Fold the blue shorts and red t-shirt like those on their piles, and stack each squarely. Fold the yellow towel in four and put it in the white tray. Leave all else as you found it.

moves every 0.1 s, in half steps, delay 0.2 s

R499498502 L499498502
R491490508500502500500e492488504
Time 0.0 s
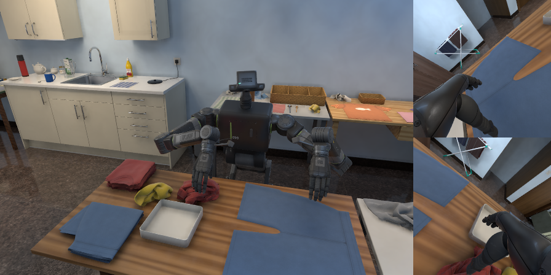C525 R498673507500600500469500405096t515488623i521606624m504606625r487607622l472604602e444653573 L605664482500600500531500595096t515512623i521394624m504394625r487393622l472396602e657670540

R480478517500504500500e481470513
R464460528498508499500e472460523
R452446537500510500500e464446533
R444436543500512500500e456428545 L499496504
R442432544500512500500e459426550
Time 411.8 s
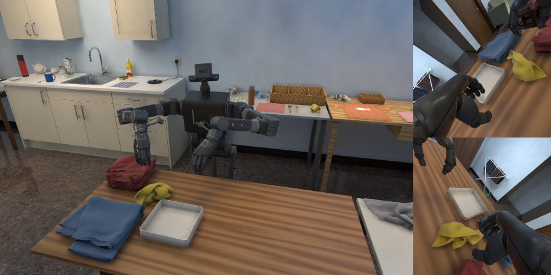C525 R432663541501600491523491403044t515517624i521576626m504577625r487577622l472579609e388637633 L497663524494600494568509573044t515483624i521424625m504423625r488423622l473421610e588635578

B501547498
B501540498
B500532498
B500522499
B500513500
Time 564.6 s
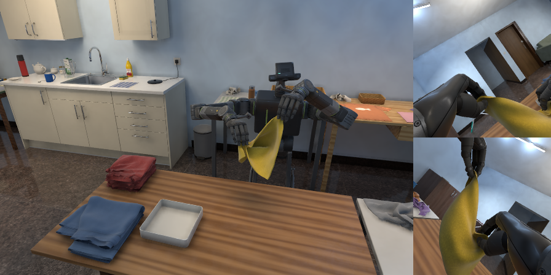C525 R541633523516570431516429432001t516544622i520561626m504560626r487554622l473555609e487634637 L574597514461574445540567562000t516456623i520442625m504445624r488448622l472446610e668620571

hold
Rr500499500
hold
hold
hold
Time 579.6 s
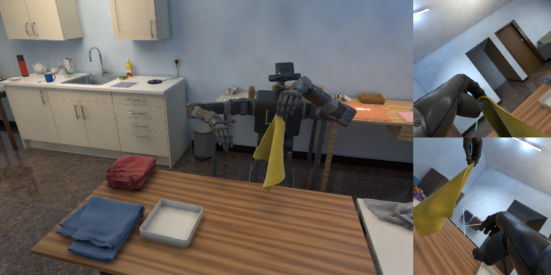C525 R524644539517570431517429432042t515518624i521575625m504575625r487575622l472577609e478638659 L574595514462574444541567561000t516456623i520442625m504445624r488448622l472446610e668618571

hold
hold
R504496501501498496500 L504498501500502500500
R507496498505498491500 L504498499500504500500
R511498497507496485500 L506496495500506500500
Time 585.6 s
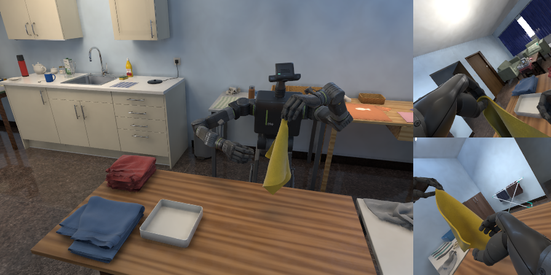C525 R549646529596518479483479404044t515518624i521576625m504576625r487576622l472578609e489659637 L578595505439574473569567529000t517456623i520441625m504445624r488448622l472446610e664623570

hold
hold
hold
hold
hold
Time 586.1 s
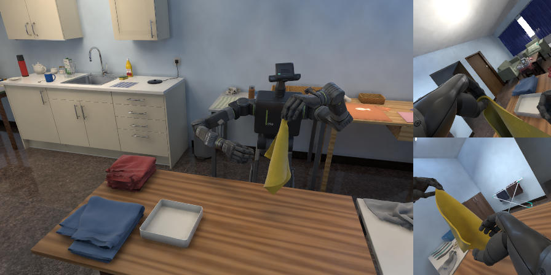C525 R549646529596518479483479404044t515518624i521576625m504576625r487576622l472578609e489659637 L578595505439574473569567529000t517456623i520441625m504445624r488448622l472446610e664623570

hold
hold
hold
hold
hold
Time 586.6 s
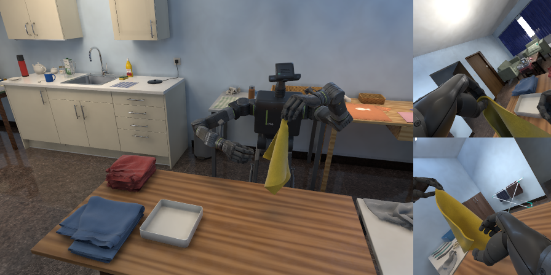C525 R549646529596518479483479404044t515518624i521576625m504576625r487576622l472578609e489659637 L578595505439574473569567529000t517456623i520441625m504445624r488448622l472446610e664623570

hold
hold
hold
hold
hold
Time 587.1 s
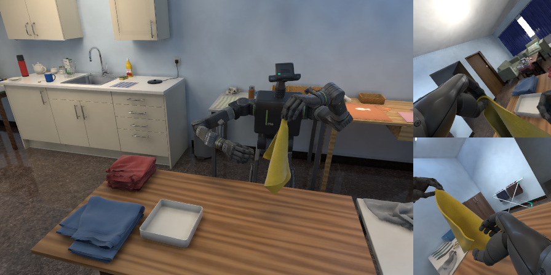C525 R549646529596518479483479404044t515518624i521576625m504576625r487576622l472578609e489659637 L578595505439574473569567529000t517456623i520441625m504445624r488448622l472446610e664623570

hold
hold
hold
hold
hold
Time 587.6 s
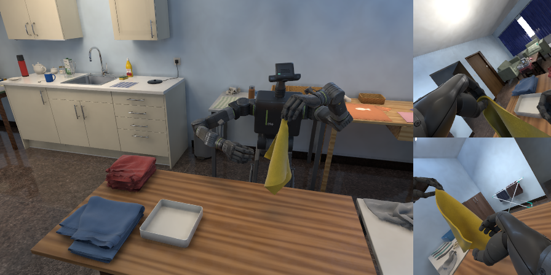C525 R549646529596518479483479404044t515518624i521576625m504576625r487576622l472578609e489659637 L578595505439574473569567529000t517456623i520441625m504445624r488448622l472446610e664623570

hold
hold
hold
hold
R511496504
R520496504t500502500i500499500m500498500r500499500l500499500
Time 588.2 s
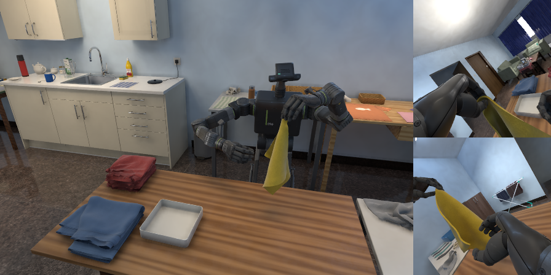C525 R549646529596518479483479404044t515518624i521576625m504576625r487576622l472578609e489659637 L578595505439574473569567529000t517456623i520441625m504445624r488448622l472446610e664623570

R532496504t501505500i500498500m500499500
R541496504t500502500m500498500r500498500
R543496503t500504500l500498500
R540496500t501509499i499495500m500497500r500498500
R539498498t500501500i499500500m501500500
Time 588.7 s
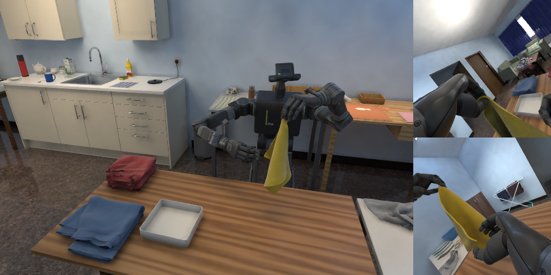C525 R556646530596518479483479404039t515521624i521574625m504575625r487575622l472577609e489658636 L578595505439574473569567529000t517456623i520441625m504445624r488448622l472446610e664623570

R535500496t500505500i500497500m500498500l501498500
R530502497t499496501i500501500r500499500
R530502497m500498500r500499500
R531502495
R529504495t500499500i500499500r500499500
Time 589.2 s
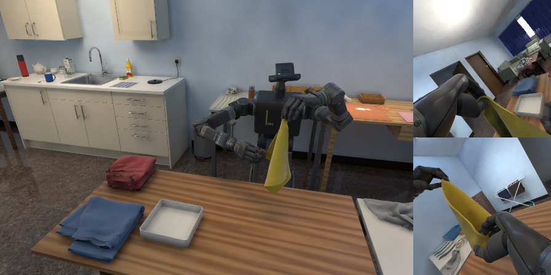C525 R564646528596518479483479404033t515524624i521572625m504572625r487573622l473574609e491657633 L578595505439574473569567529000t517456623i520441625m504445624r488448622l472446610e664623570

R525502495i500499500
R520500498
hold
R504498501
hold
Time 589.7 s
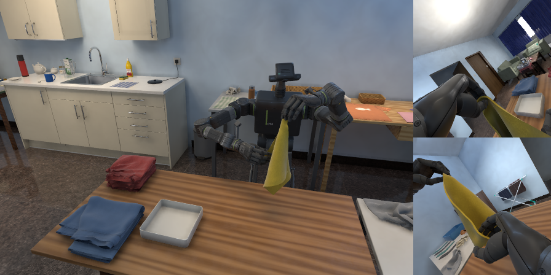C525 R569647527596518479483479404034t515523624i521571625m504572625r487572622l473574609e493656630 L578595505439574473569567529000t517456623i520441625m504445624r488448622l472446610e664623570

hold
Rt500501500r500498500l500497500
Rt501507499i500497500m500499500
Rt500502500i500499500m500498500r500498500l500499500
Rt500505499i500498500l500499500
Rt501510498i500495499m500497500r500497500l500497500
Rt500501500i500497500m500497500
Rt500505499i500497500r500495500l500495500
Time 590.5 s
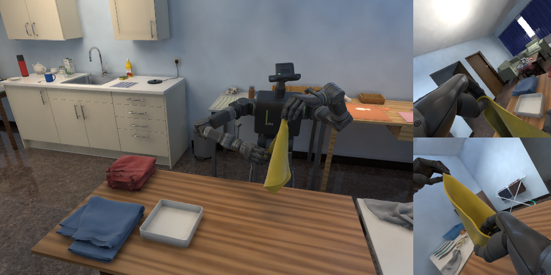C525 R569647527596518479483479404027t515527624i521569625m504570625r487570622l473572609e493656630 L578595505439574473569567529000t517456623i520441625m504445624r488448622l472446610e664623570

Rt499495501i500501500r500499500l500499500
Rt500498500r500496500l500496500
Rt500505499i500497499m500498499r500497500
Rt500498501i500500501m500500501r500498500l500499500
Rt501507499i500497500m500498500r500499500l500499500
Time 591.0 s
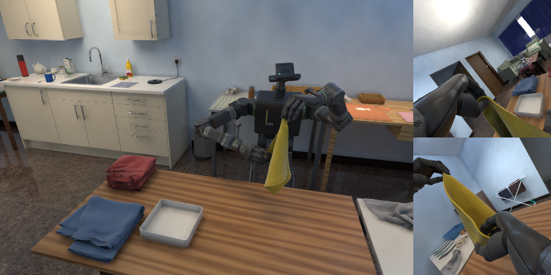C525 R569647527596518479483479404023t515529623i521567625m504567625r487565622l473567610e493656630 L578595505439574473569567529000t517456623i520441625m504445624r488448622l472446610e664623570

Rt501514496i500493498m500495499r500499500l500498500
Rt500499500i501500500m500499500r500501500l500500499
Rt500502500i500498500m500499500r500497500l500497500
Rt501507498i500495499m500497499
Rt502519493i499489497m500494498
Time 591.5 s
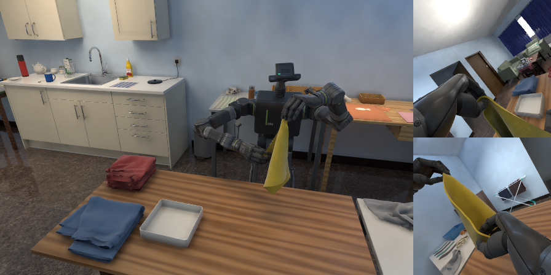C525 R569647527596518479483479404011t516537622i521562624m504564625r487563622l473564609e493656630 L578595505439574473569567529000t517456623i520441625m504445624r488448622l472446610e664623570

Ri500490497m500494498r500498500l500498500
Rt501513494i500492497m500496499r500498500l500498500
Rt501513494i500490497m500497499r500497500l500497500
hold
Rm500498500
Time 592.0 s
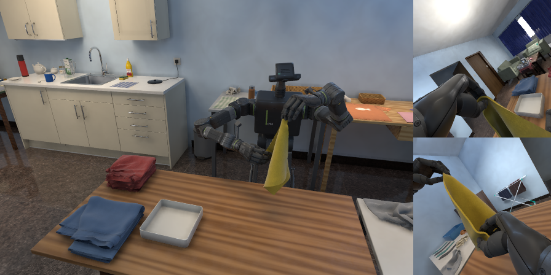C525 R569647527596518479483479404000t516544621i521559624m504558623r487559622l472561609e493656630 L578595505439574473569567529000t517456623i520441625m504445624r488448622l472446610e664623570

Rt501513495i499489497m500498500r500499500l500499500
Rr500499500l500499500
Rt501514494i499488496m500497499r500498500l500498500
Rt502515493r500498500l500498500
Ri499487495m500497499r500498500
hold
Rt501516493l500499500
hold
Rm500497499
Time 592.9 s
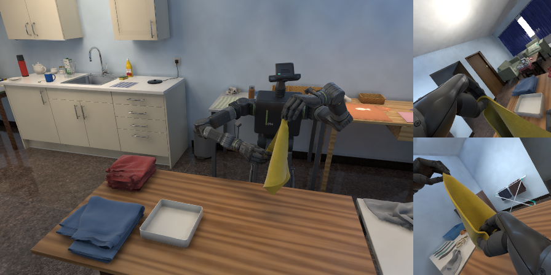C525 R569647527596518479483479404000t516545621i522559625m504555623r487554622l472556609e493656630 L578595505439574473569567529000t517456623i520441625m504445624r488448622l472446610e664623570

Rr500499500e509526497
Re516542497
Rm501497499e518548497
Rl500499500e520546496
R503498503e525550495
Re529552495
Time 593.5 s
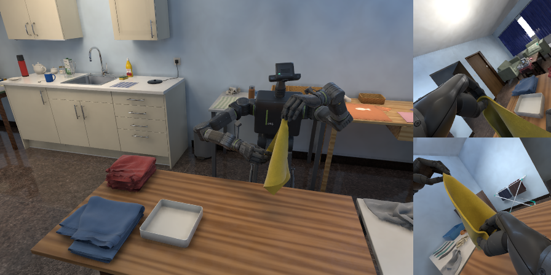C525 R569647527596518479483480404000t516545621i522559625m504555623r487553622l472556609e496664630 L578595505439574473569567529000t517456623i520441625m504445624r488448622l472446610e664623570

Re533554494
Re537554491
R499496502497500503500e530540493 L505500504
R495492503495502509500e516518497 L511504506499496502500
R490484505493506517500e496492499 L518508508499494502500
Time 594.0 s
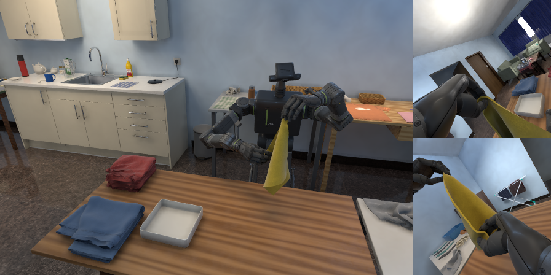C525 R569648527596518479483479404000t516545621i522559625m504555623r487553622l472555609e503676628 L578596505439574473569567529000t517456623i520441625m504445624r488448622l472446610e664623570

R487478508493508523500e485476501 L524512510502490501500
R484478510491508529500 L528516511502490501500
R482476509490508531500t501516493i498486495 L528516511500488500500e544514499
R482478509490508531500 L529518509500488500500
R481478509490510531500i499486495 L529516509500488500500
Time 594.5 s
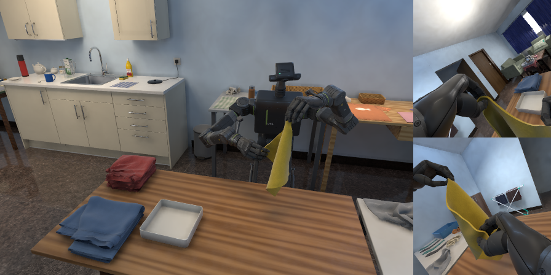C525 R565644528589535472483469407000t516545621i521559625m504555623r487553622l472555609e500671629 L583599506441574469565567535000t517456623i520441625m504445624r488448622l472446610e673628569

R482478509489510528500m500497499 L529516509502490501500
R482478509488508530500r500499500 L531516510500488500500
R484478510490508531500 L528518511500488500500
R484476510490508531500 L525520512500488500500
R489476509491508529500i498485495 L525520514502488501500
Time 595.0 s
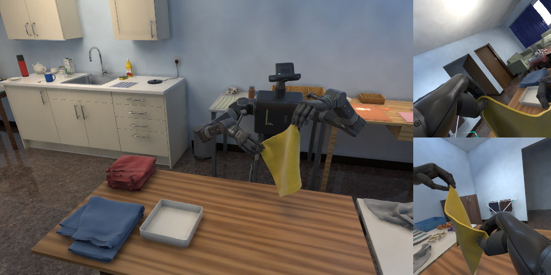C525 R560640529575554461485457411000t517545622i522559625m504555624r487553622l472555609e495664630 L591604508444574463561567541000t517456623i520442625m504445624r488448622l472446610e684632570

R491476510491508529500 L524522516500488500500
R491476510488510530500t501517493 L522524517500488500500
R493476508488510530500t502517492m500497499l500499500 L519526519500486500500
R493476508491508529500t502518492m500496499r500499500 L519524521500486500500
R495474509491508529500i500484494 L519528521501486498500
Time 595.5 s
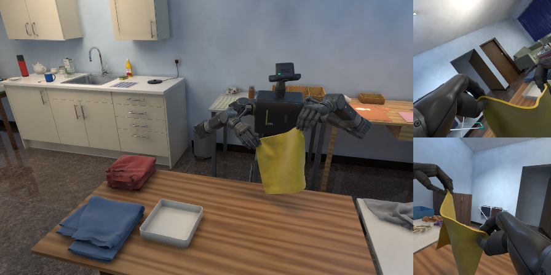C525 R556635531556567451491446416000t516545622i520559626m504554624r487552622l472555609e493658630 L596610511448574457556567548000t517456623i520442625m504445624r488448622l472446610e692636572

R493476508490510531500l500499500 L519528521501488498500
R495476509490510531500r500499500 L519526519500488500500
R495474509490508531500t501518491i498484494 L519526519500486500500
R495476509488508530500m501496498 L519526519500486500500e520510509
R495478509488508530500e499474497 L517528520500486500500e520510510
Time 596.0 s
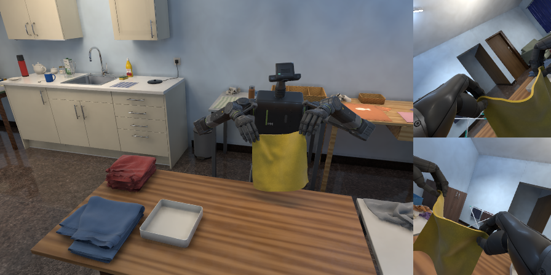C525 R553630532533574442499438421000t517545622i522559626m504553624r487551622l472553609e493652629 L601617515454574451550567554000t516456623i520442625m504445624r488448622l472446610e699640575

R493478508491510529500 L519528519501486498500
R493478508492508525500m500496498 L517522518500488500500
R496484507493506521500 L514518515500492500500
R497490503496504513500 L507510511500494500500
hold
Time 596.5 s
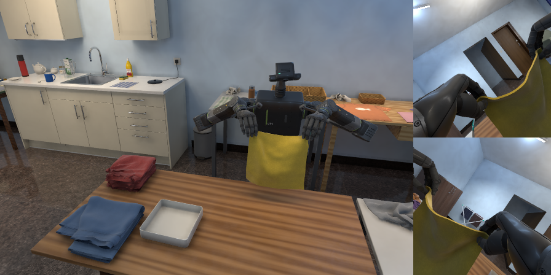C525 R551625533512574434509433426000t516545622i521559626m504553624r487551622l472553609e493646628 L606624519459574446544567559000t516456623i520442625m504445624r488448622l472446610e703643577

hold
hold
hold
hold
hold
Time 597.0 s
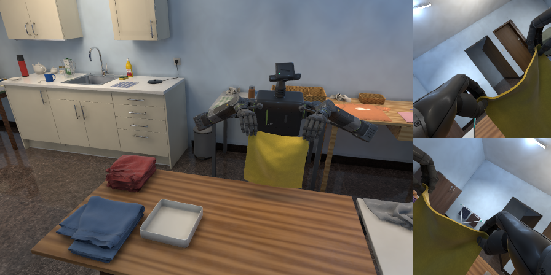C525 R551625533509574434510433426000t516545622i521559626m504553624r487551622l472553609e493646628 L606625520460574446543567560000t516456623i520442625m504445624r488448622l472446610e703643577

L499498502
L497498501
R499498504
hold
hold
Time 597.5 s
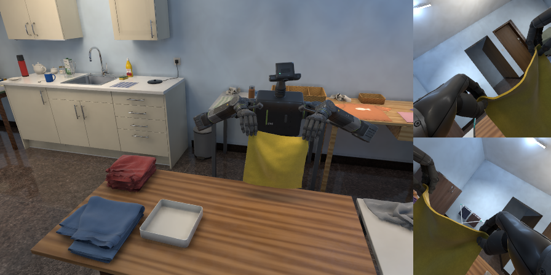C525 R551625533509574434510433426000t516545622i521559626m504553624r487551622l472553609e493646628 L606625519460574446543567560000t516456623i520442625m504445624r488448622l472446610e703643577

R501498503
hold
hold
hold
hold
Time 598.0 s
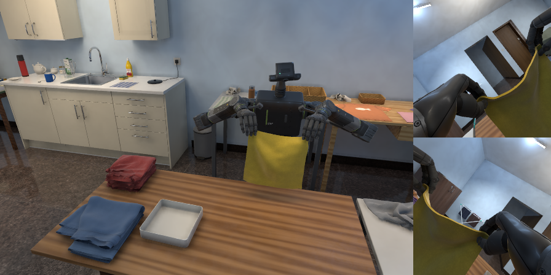C525 R551625533509574434510433426000t516545622i521559626m504553624r487551622l472553609e493646628 L606625519460574446543567560000t516456623i520442625m504445624r488448622l472446610e703643577

hold
hold
hold
hold
hold
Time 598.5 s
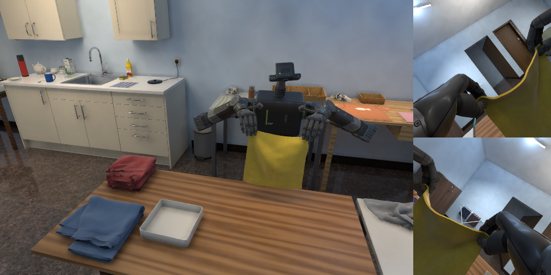C525 R551625533509574434510433426000t516545622i521559626m504553624r487551622l472553609e493646628 L606625519460574446543567560000t516456623i520442625m504445624r488448622l472446610e703643577

hold
hold
hold
hold
hold
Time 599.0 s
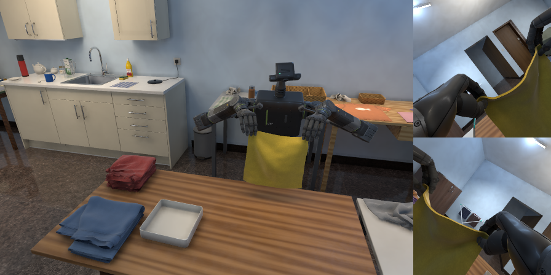C525 R551625533509574434510433426000t516545622i521559626m504553624r487551622l472553609e493646628 L606625519460574446543567560000t516456623i520442625m504445624r488448622l472446610e703643577

hold
R501498504 L501498504
R503502511502500501500 L503502511501500498500
R503506522504500501500 L505506523503500497500
R507510536506500502500 L510510535505500497500
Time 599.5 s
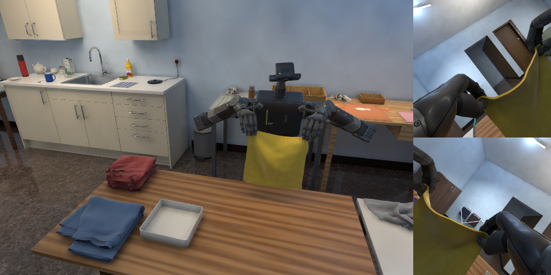C525 R551625534509575434510433426000t516545622i521559626m504553624r487551622l472553609e493646629 L606625520460574446544567560000t516456623i520442625m504445624r488448622l472446610e703643577

R509514545508500501500 L513514544508500496500
R511516550510500501500 L514516548508500494500
R511518550510500501500 L513518550508500494500
R510518547510500503500 L514518548508500494500
R509518545510500501500 L513518544508500494500
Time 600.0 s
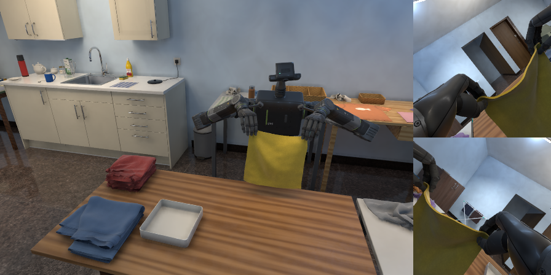C525 R553629544509579439511438422000t516545622i521559626m504553624r487551622l472553609e490646632 L609629530463579450546562564000t516456623i520442625m504445624r488448622l472446610e707643579

R508518540508500501500 L511518539506500494500
R508522534508500501500e489498515 L508520534506500495500
R508524528 L505524529506500495500
R505524523506500502500 L505524523506500495500e511502506
R503524516506500502500 L504526514506500495500e509502505
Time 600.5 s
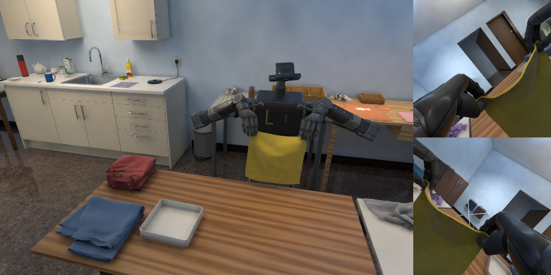C525 R555635554508583444511444418000t516545622i521559626m504553624r487551622l472553609e488646636 L611635540467583455548556567000t516456623i520442625m504445624r488448622l472446610e710644581

R502526507506498502500 L502526507505502497500e505506504
R499526496506498500500 L499526497505502497500e501508503
R497528489 L495528490
R495526482504500501500 L493526483503500499500
R496530480 L494530479503500499500
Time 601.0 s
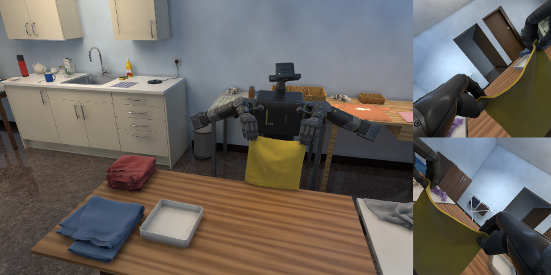C525 R555642554508585448512448416000t516545622i521559626m504553624r487551622l472553609e487648637 L611642540469585459550552569000t516456623i520442625m504445624r488448622l472446610e712645582

R495526475502500501500 L495526475503500499500
R493526475502500501500 L494528473
R492526472502500501500 L492526472501500498500
R493526470504502501500 L493526470501498496500
R493526468 L493524470503500497500
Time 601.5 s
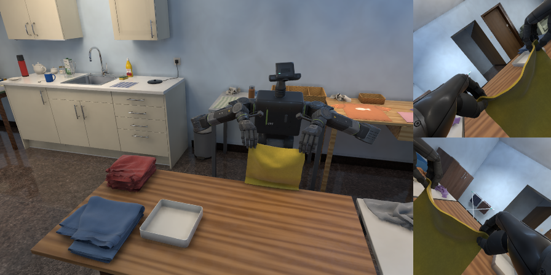C525 R554650548507587451512450414000t516545622i521559626m504553624r487551622l472553609e489652636 L610650534470587460551550570000t516456623i520442625m504445624r488448622l472446610e710649581

R493524468502500501500 L491524468
R491524468502500501500 L491524468503500499500
R491524468503500499500 L491524468
R493526468502500501500 L491524468501500498500
R493524468502500501500 L492524466503500499500
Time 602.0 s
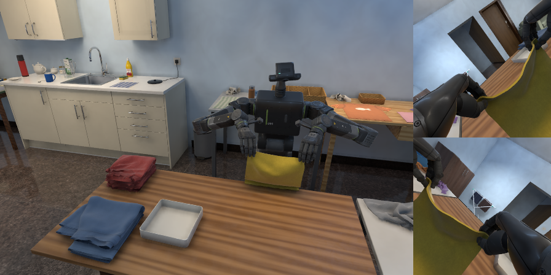C525 R552657539507588453512453413000t516545622i521559626m504553624r487551622l472553609e491655633 L607657525472588462552547571000t516456623i520442625m504445624r488448622l472446610e706652580

R492522466504500501500 L492524466
R491522463 L492524466503500499500e484504491
R491524463502500501500e511502485 L493524464e482502490
R491524463502500501500 L491522463501500498500
R491520462502500501500 L489522463503500499500
